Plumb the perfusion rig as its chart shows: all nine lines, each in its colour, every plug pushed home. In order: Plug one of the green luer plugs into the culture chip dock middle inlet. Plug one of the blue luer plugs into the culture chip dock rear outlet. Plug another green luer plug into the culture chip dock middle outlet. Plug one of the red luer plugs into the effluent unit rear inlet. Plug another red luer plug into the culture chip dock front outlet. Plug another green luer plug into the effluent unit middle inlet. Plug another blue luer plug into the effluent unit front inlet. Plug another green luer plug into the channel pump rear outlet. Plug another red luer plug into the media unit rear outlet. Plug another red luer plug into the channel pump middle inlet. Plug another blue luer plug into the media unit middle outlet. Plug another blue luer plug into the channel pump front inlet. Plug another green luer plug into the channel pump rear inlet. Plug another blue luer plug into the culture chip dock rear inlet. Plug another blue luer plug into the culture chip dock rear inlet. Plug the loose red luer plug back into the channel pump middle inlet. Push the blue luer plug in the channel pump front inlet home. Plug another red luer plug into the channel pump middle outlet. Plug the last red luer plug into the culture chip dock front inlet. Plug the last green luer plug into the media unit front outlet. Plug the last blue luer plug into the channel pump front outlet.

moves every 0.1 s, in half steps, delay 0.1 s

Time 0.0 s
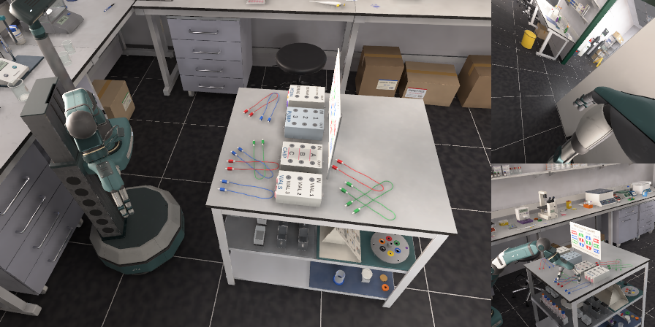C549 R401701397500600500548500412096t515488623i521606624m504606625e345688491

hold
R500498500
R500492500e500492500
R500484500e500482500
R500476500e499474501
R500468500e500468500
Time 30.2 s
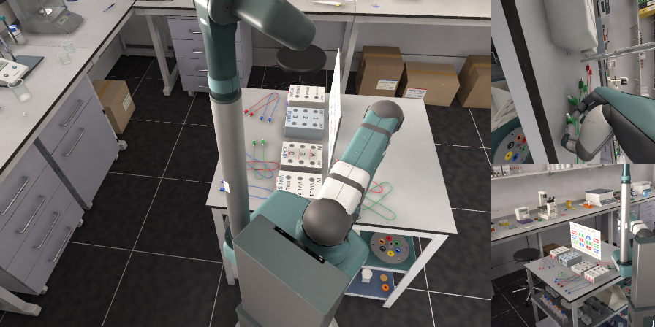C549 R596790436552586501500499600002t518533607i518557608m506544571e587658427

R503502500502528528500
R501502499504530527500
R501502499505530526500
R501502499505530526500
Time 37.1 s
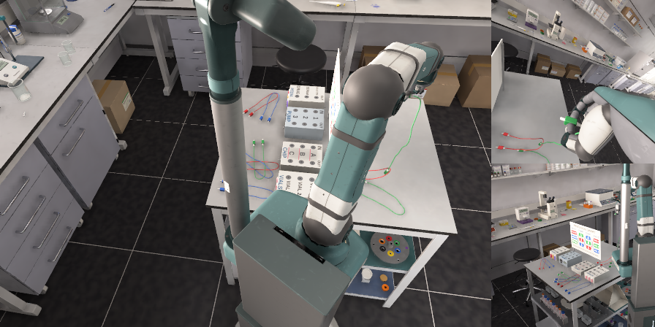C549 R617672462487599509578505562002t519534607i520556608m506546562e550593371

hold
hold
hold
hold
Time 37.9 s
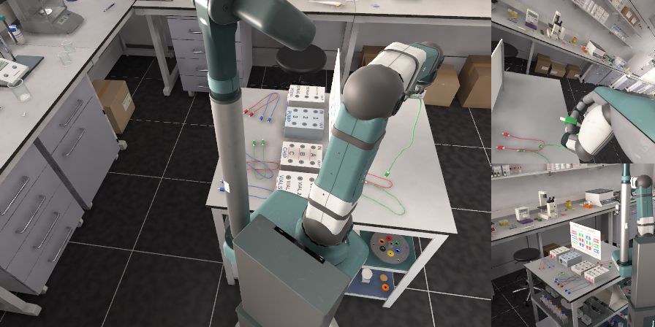C549 R617672462487599509578505562002t519534607i520556608m506546562e550593371

hold
hold
hold
hold
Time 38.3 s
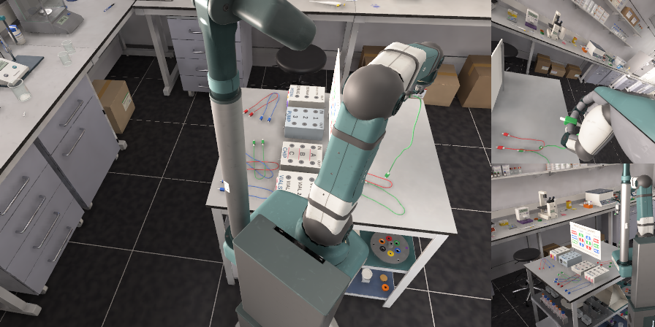C549 R617672462487599509578505562002t519534607i520556608m506546562e550593371

hold
hold
hold
Rt501508496
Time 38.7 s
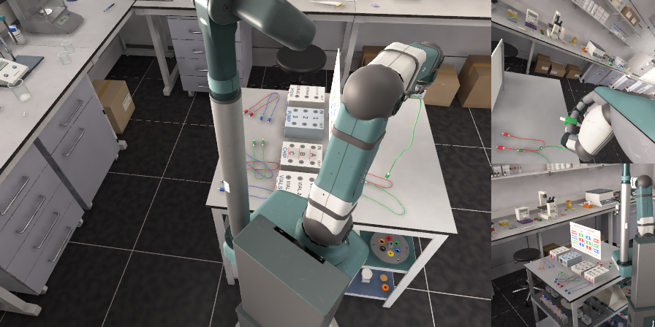C549 R617672462487599509578505562002t519534607i520556608m506546562e550593371

hold
hold
hold
hold
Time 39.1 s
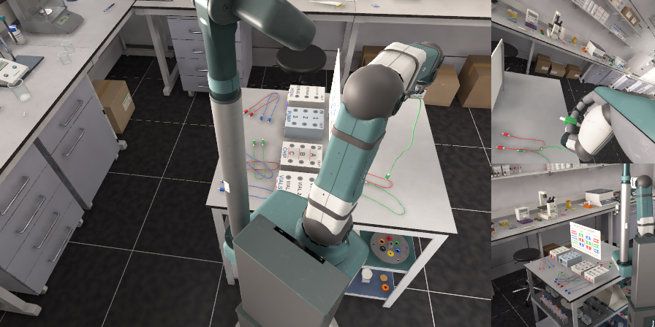C549 R617672462487599509578505562002t519534607i520556608m506546562e550593371

hold
hold
hold
hold
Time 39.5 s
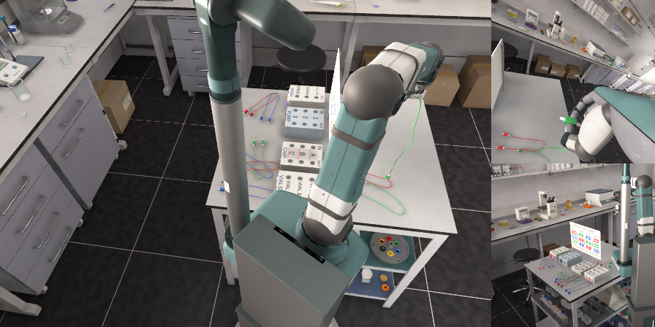C549 R617672462487599509578505562002t519534607i520556608m506546562e550593371

hold
hold
hold
hold
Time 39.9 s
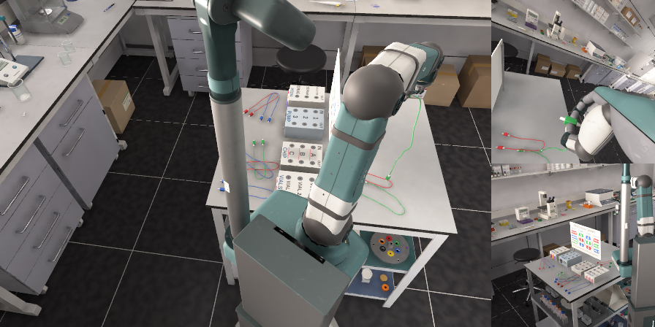C549 R617672462487599509578505562002t519534607i520556608m506546562e550593371

hold
hold
hold
hold
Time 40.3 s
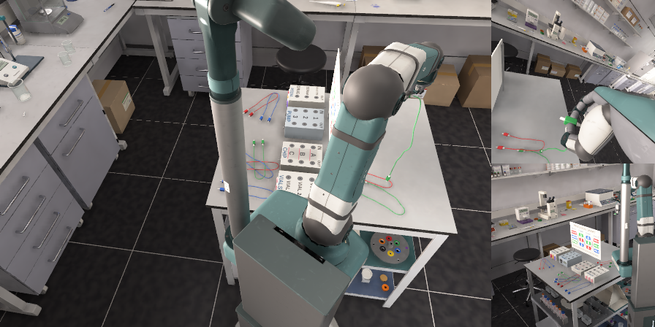C549 R617672462487599509578505562002t519534607i520556608m506546562e550593371

hold
hold
hold
hold
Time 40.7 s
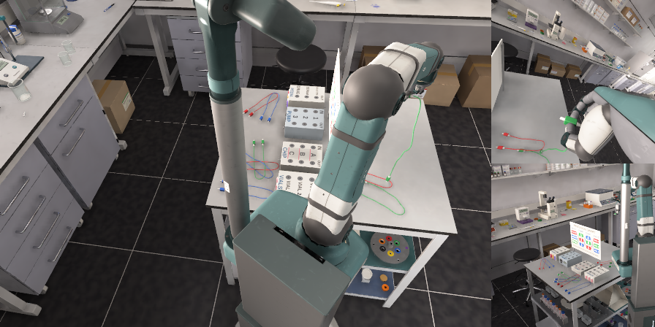C549 R617672462487599509578505562002t519534607i520556608m506546562e550593371

hold
hold
hold
R486498494497496500500
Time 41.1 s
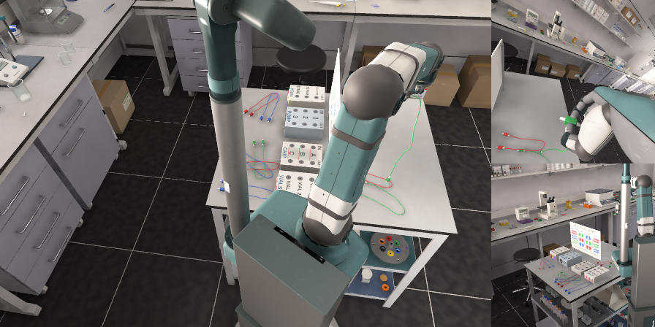C549 R617672462487599509578505562002t519534607i520556608m506546562e550593371

R468494490494490500500
R438486479490482498500
R413482471486474500500
R399480468484468498500t502509495i500491495
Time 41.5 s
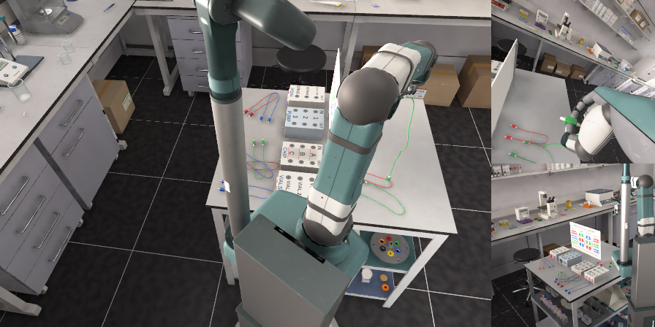C549 R608670459487599503572508569002t519534607i520556608m506546562e547592368

R396480470484466498500t502511495i501489494
R397484480487464498500t502512493i502488493
R401488493489462497500t501514492i502487492
R405492506490460496500t501516491i501485490
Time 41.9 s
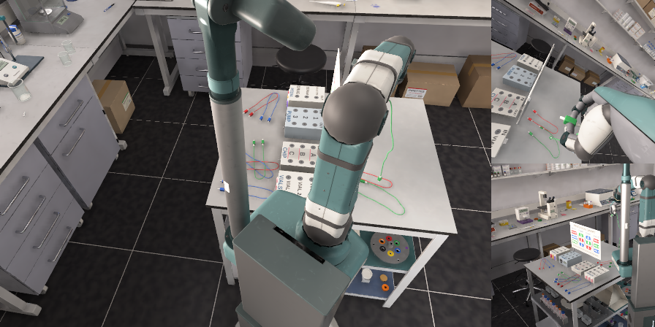C549 R585666452491599489550514585002t520534607i518555608m506546562e538591355

R408496514493460496500t501517490
R411498517497462494500
R411498517497462494500
R411496517497460494500
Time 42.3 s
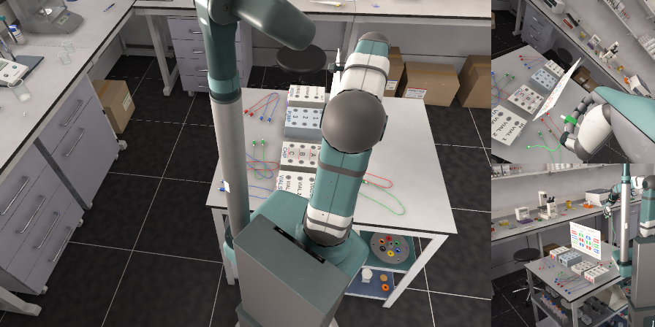C549 R571666454498599485529515595002t520534607i519556608m506546562e538592353

R413496520499460493500
R416498529502460493500
R420500539503460492500
R427502554507462490500
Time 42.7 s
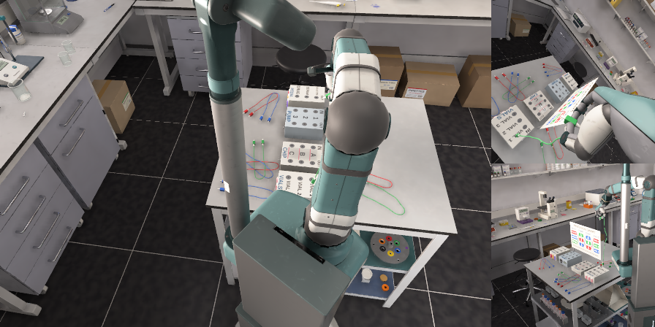C549 R555665459509598485502515599002t520534607i519556608m506546562e539592352

R430502566510462490500
R431502573511464489500
R430504574511464489500
R430504574514464489500
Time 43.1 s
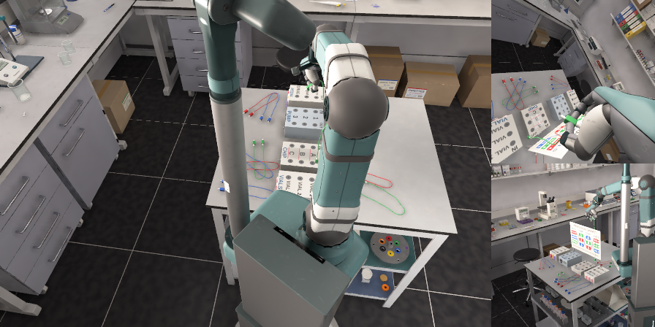C549 R542666472520598495476510597002t520534607i519556608m506546562e540591360

R428504578516464487500
R427504580516464487500
R425506581517464486500
R427508583519466487500
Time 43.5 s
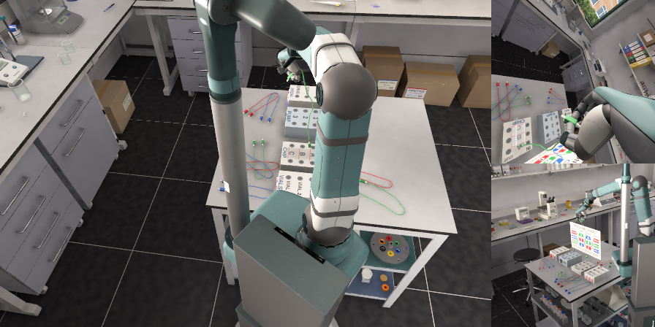C549 R529666489528595510453505588002t520534607i519556608m506546562e539592372

R430514585520468486500
R434520587520470486500
R437528587523472486500
R438532586523472486500
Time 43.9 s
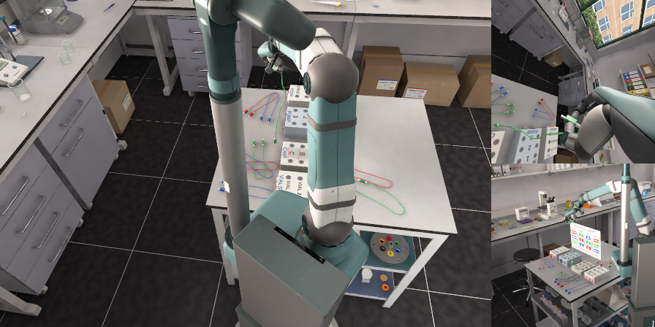C549 R516669507534590529435500576002t520534607i519556608m506546562e535596386

R441532586524474485500
R442532587524476485500
R442534587524476485500
R442536584524478485500
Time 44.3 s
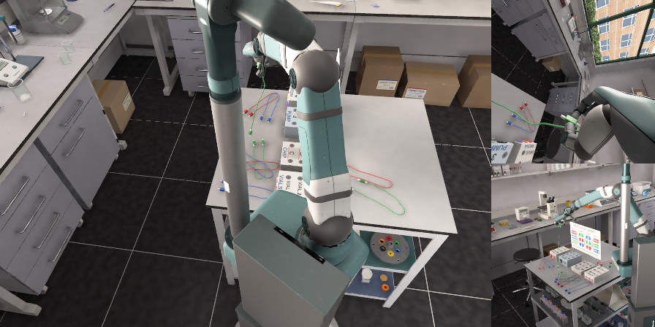C549 R504676525536580548422497563002t520534607i519556608m506546562e530603401

R444538580523480486500
R448544573516486490500
R457556562511490494500
R478570535
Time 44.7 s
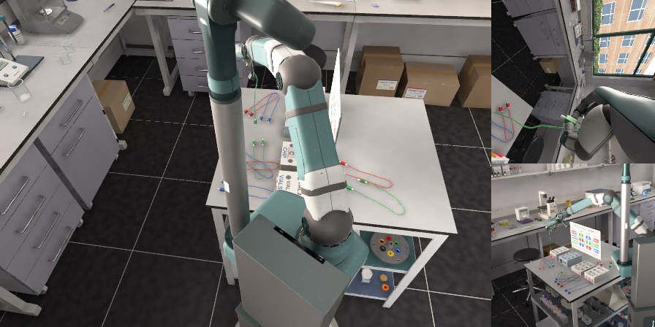C549 R494684542536570562415497552002t520534607i519556608m506546562e524614415

R499580504504498499500t500517490
R522586473503502500500t499516491
R539590454t499511494i502489494
R549588447500504500500t499509495i502492495
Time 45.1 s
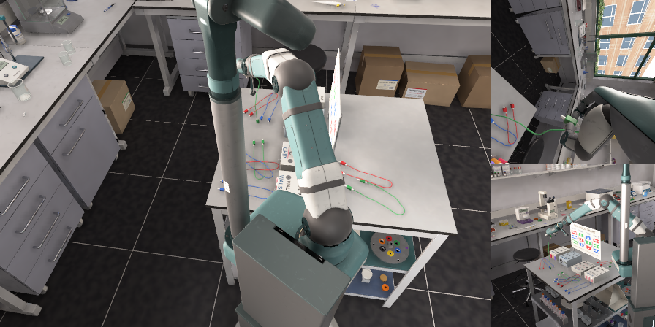C549 R495701541536568564415496552002t520534607i519556608m506546562e523621421

R554588447500506500500t499511494i502490494
R556590448500506500500t500512493i502488493
R556590451499508499500t500514492i501487491
R560590455499508499500t501516491i502485490
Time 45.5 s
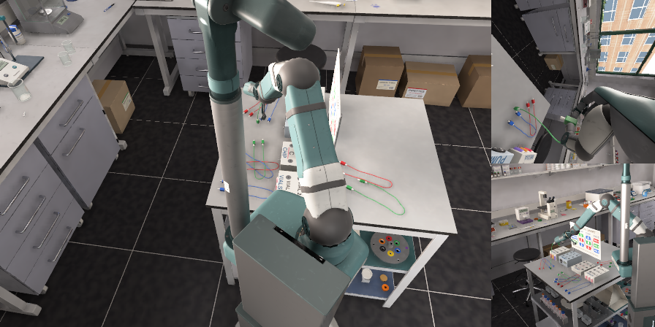C549 R506719530539568563417496555002t519534607i518556608m506546562e525621421

R561588457500510500500t500515491i503486491
R564588457500510500500t500511494i502490494
R566586461500510500500t500508496i502492496
R571584467499512499500i502492496
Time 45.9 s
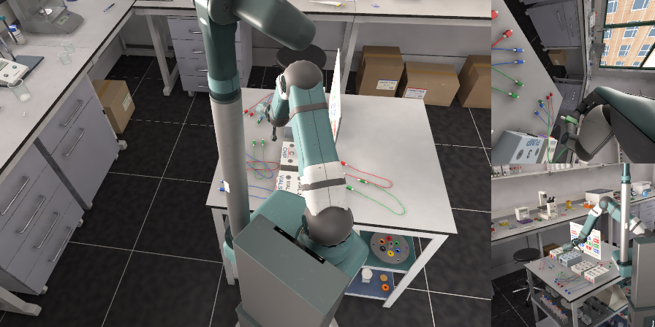C549 R518738521542568560421496561002t519534607i519556608m506546562e528625426

R578578477499514499500
R591566490500516500500i500492495
R598556500500518500500
R598552505500518500500
